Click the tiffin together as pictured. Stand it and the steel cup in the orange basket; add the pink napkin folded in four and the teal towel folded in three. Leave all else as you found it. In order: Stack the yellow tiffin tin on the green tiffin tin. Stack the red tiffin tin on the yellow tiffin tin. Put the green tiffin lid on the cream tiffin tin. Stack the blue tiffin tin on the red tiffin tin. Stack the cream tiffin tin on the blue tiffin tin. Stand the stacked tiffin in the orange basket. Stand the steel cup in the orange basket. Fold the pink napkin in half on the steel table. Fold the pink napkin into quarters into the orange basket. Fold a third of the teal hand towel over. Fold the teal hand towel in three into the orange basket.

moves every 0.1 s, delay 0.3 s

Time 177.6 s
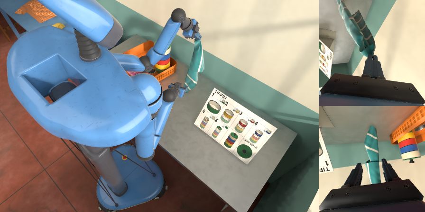C555 R533761468539553575411500546055e478767361 L558706514559577525533449580003e478723479

R484533472500502500500 L487528474495499499500
R484533473500502500500 L486525471495499499500
R484532474500502500500 L485521470496499499500
R487527477500502500500 L485519468496499499500
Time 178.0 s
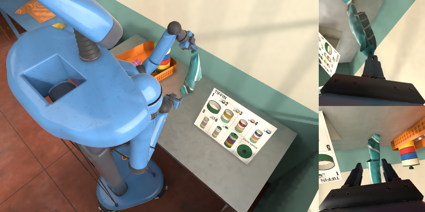C555 R527773457542553574413501549055e472763345 L554719506560577521530453583003e472733475

R490520482 L485518467495498499500
R494512490500501500500 L484518467495498499500
L484518468495499499500
L484518468495499499500
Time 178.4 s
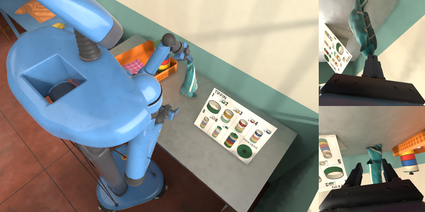C555 R520787446544553573414501552055e469754327 L546729490562577517527459587003e462746465

L485517468496499499500
L486515471496499499500
L488513475496499499500
L493508486
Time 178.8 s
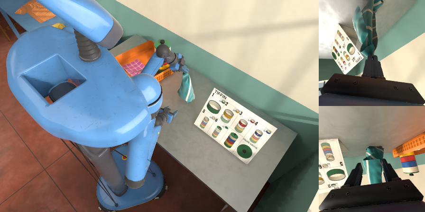C555 R520788445544553572415500552055e470754326 L540736477563577513525464590003e456752459

L498502496
L500500500
hold
hold
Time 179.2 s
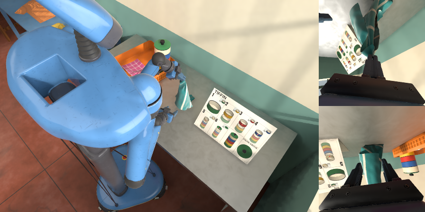C555 R520788445544553572415500552055e470754326 L536741469563577511523468592003e448757454

hold
hold
hold
hold
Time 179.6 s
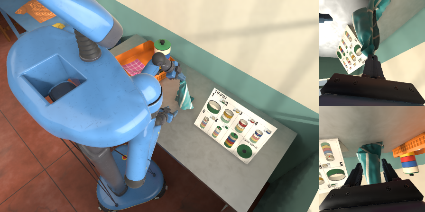C555 R520788445544553572415500552055e470754326 L536741469563577511523468592003e448757454

hold
hold
hold
hold
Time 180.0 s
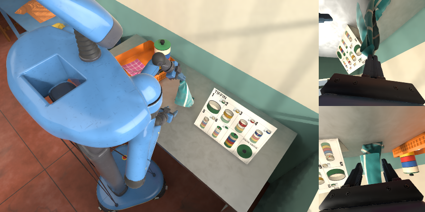C555 R520788445544553572415500552055e470754326 L536741469563577511524468592003e448757454

hold
hold
hold
hold
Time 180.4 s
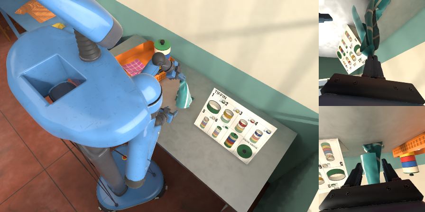C555 R520788445544553572415500552055e470754326 L536741469563577511524468592003e448757454

hold
hold
hold
hold
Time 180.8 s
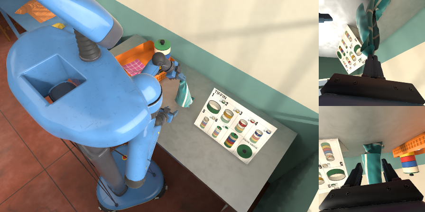C555 R520788445544553572415500552055e470754326 L536741469563577511524468592003e448757454

hold
hold
hold
hold
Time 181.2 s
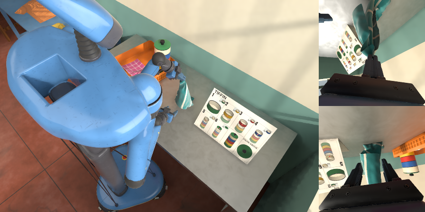C555 R520788445544553572415500552055e470754326 L536741469563577511524468592003e448757454

hold
hold
hold
hold
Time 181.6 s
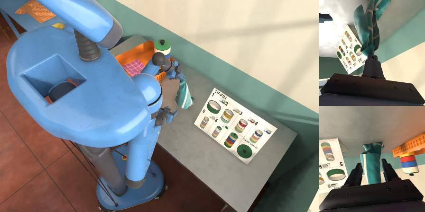C555 R520788445544553572415500552055e470754326 L536741469563577511524468592003e448757454

hold
hold
hold
hold
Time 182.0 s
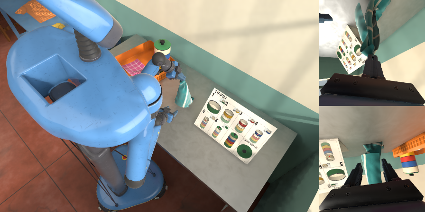C555 R520788445544553572415500552055e470754326 L536741469563577511524468592003e448757454

hold
hold
hold
hold
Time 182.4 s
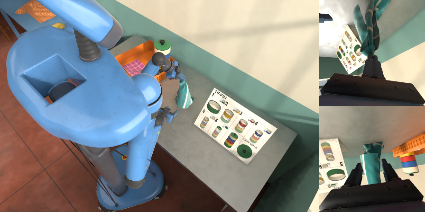C555 R520788445544553572415500552055e470754326 L536741469563577511524468592003e448757454

hold
hold
hold
hold
